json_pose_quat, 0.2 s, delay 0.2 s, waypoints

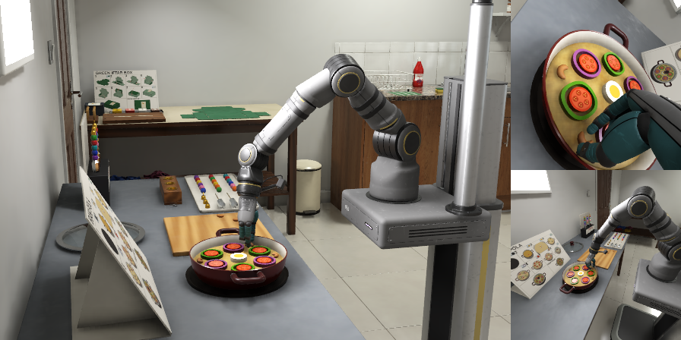R 474 43 862, -10 -18 -98, 50 84 -21, 7, tips 13 25 105, 13 52 106, 5 37 60. Base. Camera 782 1509 1424, -21 -95 -24, -98 21 0
{"arm": {"position": [0.474, 0.043, 0.862], "rotation": [0.026, -0.262, -0.959, 0.101], "gripper": 0.007, "thumb": [0.013, 0.025, 0.105], "index": [0.013, 0.052, 0.106], "middle": [0.005, 0.037, 0.060]}, "base": [0.000, 0.000, 0.000]}

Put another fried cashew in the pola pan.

{"arm": {"position": [0.473, 0.043, 0.910], "gripper": 0.011, "thumb": [0.013, 0.023, 0.105], "index": [0.012, 0.056, 0.106], "middle": [0.005, 0.037, 0.061]}}
